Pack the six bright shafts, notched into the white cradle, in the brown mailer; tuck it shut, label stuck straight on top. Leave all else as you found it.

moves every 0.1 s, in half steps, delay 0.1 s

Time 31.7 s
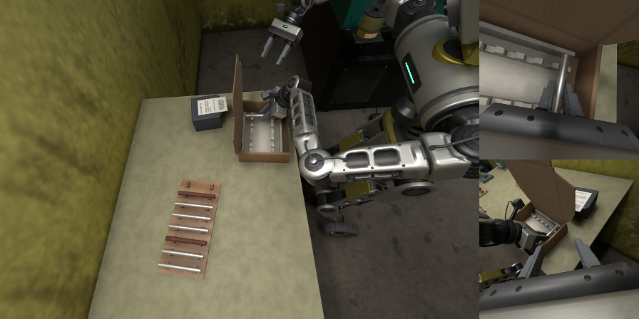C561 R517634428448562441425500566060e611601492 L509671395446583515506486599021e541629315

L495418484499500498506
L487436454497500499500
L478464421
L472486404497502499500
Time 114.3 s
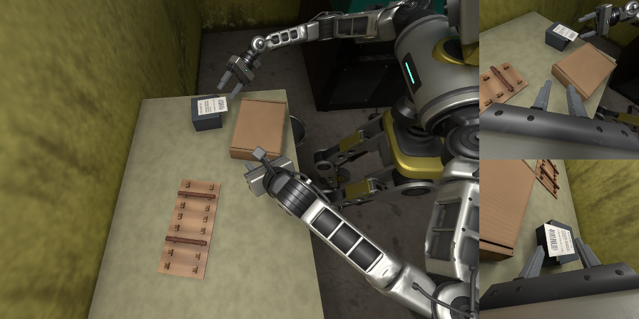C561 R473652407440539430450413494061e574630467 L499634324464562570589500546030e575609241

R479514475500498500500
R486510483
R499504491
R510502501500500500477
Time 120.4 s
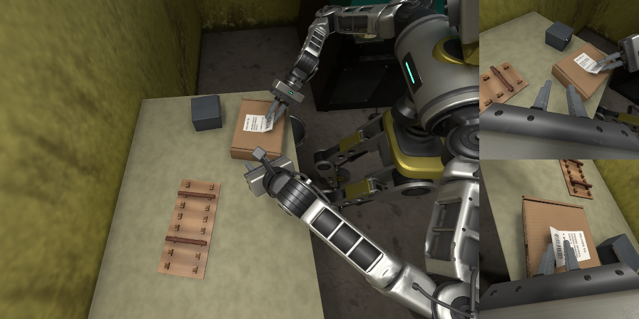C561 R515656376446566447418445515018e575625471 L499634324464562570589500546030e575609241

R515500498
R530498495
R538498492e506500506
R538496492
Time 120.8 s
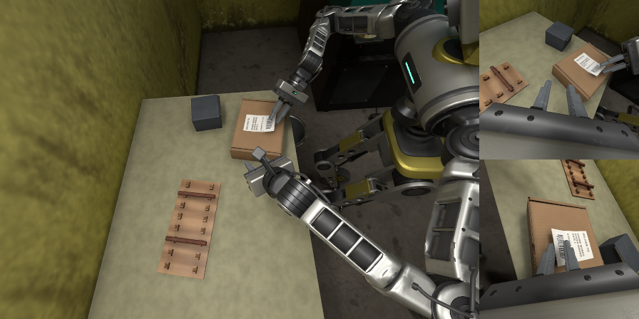C561 R519655376446566447418445515018e576626471 L499634324464562570589500546030e575609241

R538494492499500498500
R533490493500500496500
R514476496501502487500
R492464498501504476500
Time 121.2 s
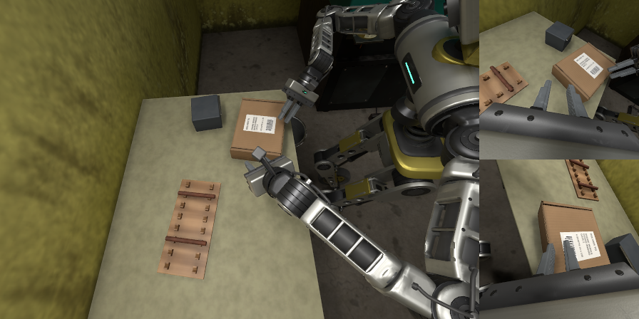C561 R527654374448567447416448516018e577626472 L499634324464562570589500546030e575609241

R469478501501504468500
R453496501502504466500
R444504502502504466500
R443506503502504466500
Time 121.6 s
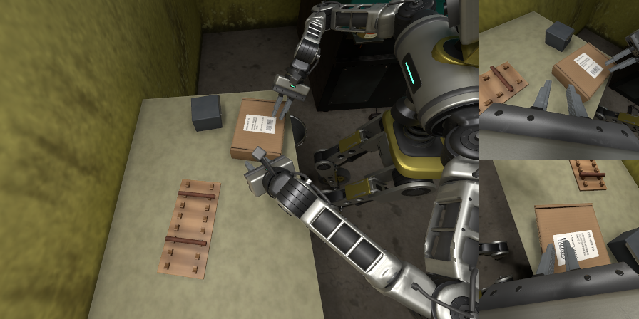C561 R519650374464578450407468518018e569620468 L499634324464562570589500546030e575609241

R446506504502504466500
R452506502501504468500
R462504500501504476500
R474502500499504484500
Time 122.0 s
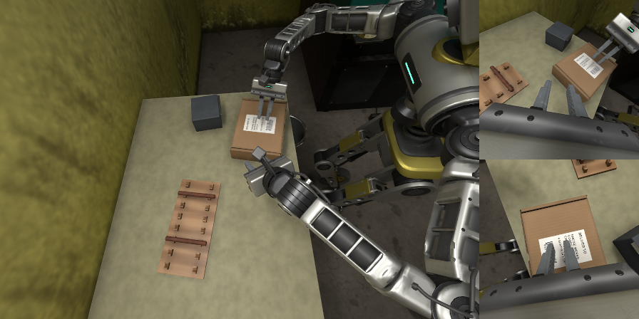C561 R508651375483586451402492521018e561617459 L499634324464562570589500546030e575609241

R487502501500502493500
hold
hold
hold
hold
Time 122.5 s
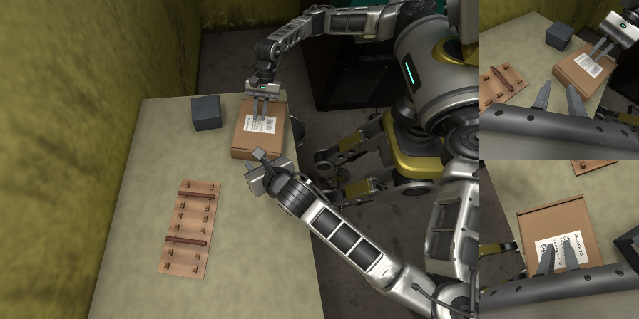C561 R505651375487586452402497522018e558617456 L499634324464562570589500546030e575609241

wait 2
R500518500500500500495
R503534501
R503536501
R500530500
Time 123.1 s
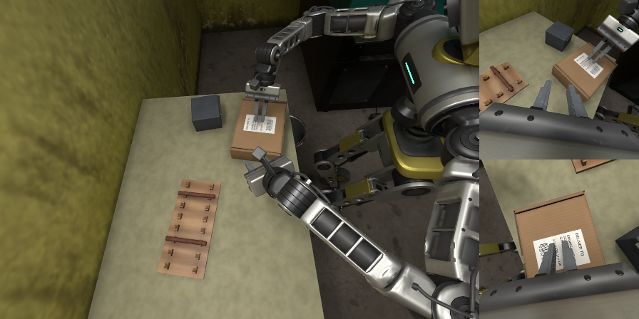C561 R505655375487587452402497522013e559618456 L499634324464562570589500546030e575609241

R500524500
R500516500
R500508500
R500506500500500500522
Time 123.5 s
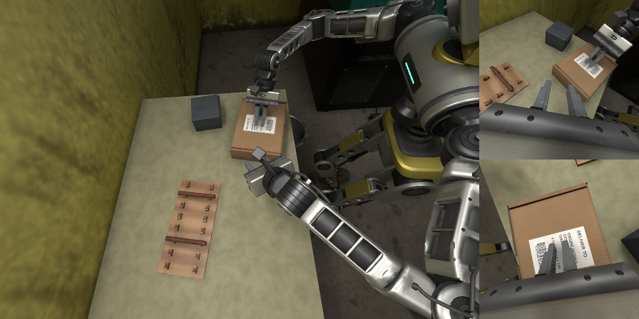C561 R506660375487586451402497522013e560621456 L499634324464562570589500546030e575609241

hold
hold
hold
R502504499502500499525
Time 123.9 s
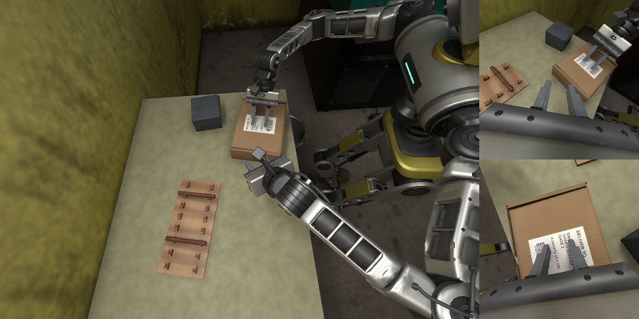C561 R505660375486586451402497522035e560621456 L499634324464562570589500546030e575609241

hold
hold
hold
R503504498500498500525
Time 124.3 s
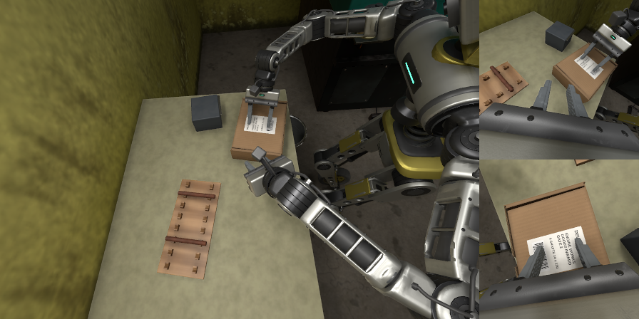C561 R505660375486587452402497522060e559621456 L499634324464562570589500546030e575609241

hold
hold
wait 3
R506486498499500498505 L500500500500500500540
R508466502 L500500500500500500540
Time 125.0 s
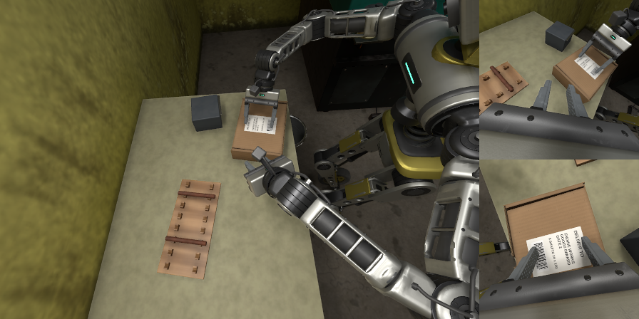C561 R505660375486586452402497521084e560621456 L499634324464562570589500546030e575609241

R515446519 L500500500500500500540
R530440536500500500511 L500500500500500500539
R543444549
R550446556500500500518
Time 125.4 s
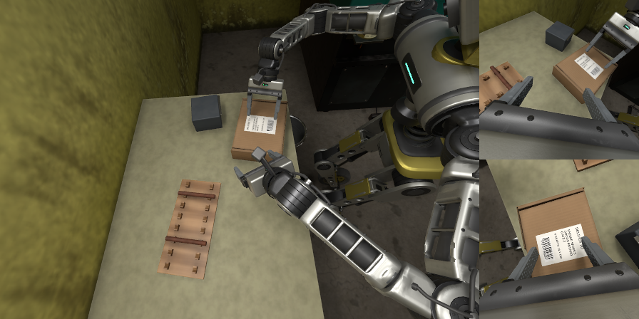C561 R509650379487586451402497521085e561617461 L499634324464562570589500546110e575610241

R552450559
R550450560502500499507
R548452557
R544456550
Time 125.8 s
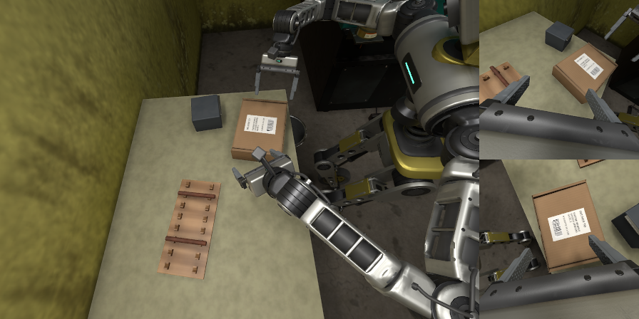C561 R520639392487586452402497522110e571611473 L499634324464562570589500546110e575610241

R535466539
R523478525
R510490512
R502496503
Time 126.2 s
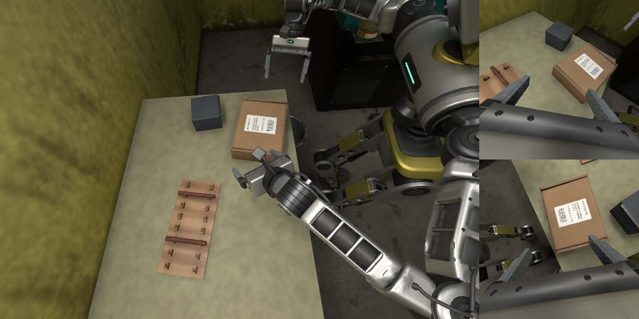C561 R528631401487587452402497522110e579608479 L499634324464562570589500546110e575610241

hold
hold
hold
hold
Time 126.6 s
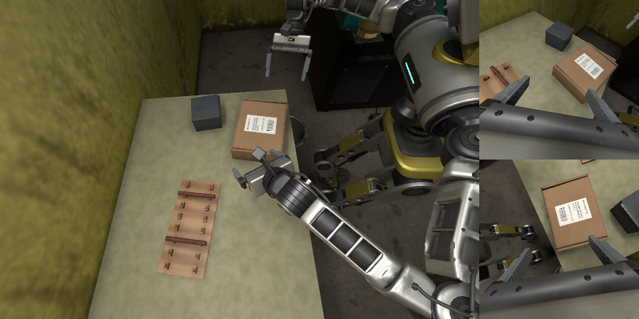C561 R528631401487587452402497522110e579608480 L499634324464562570589500546110e575609241

hold
hold
hold
hold
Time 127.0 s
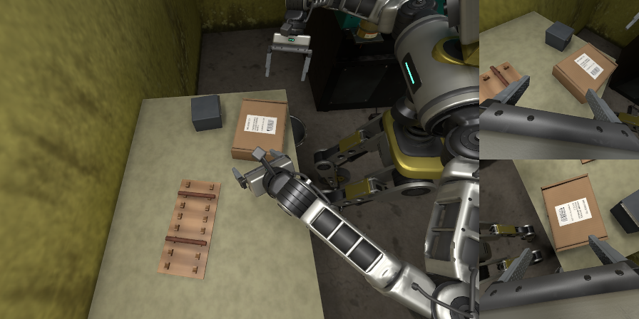C561 R528631401487587452402497522110e579608479 L499634324464562570589500546110e575609241

hold
hold
hold
hold
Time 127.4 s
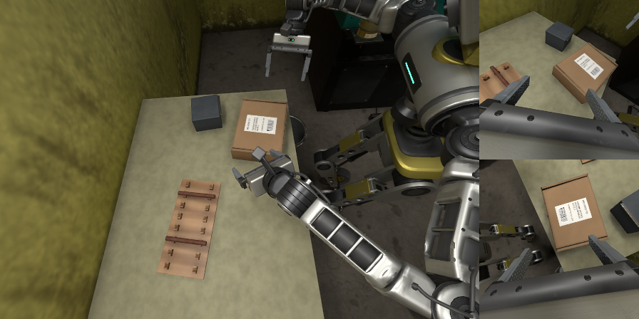C561 R528631401487587452402497522110e579608479 L499634324464562570589500546110e575609241

done
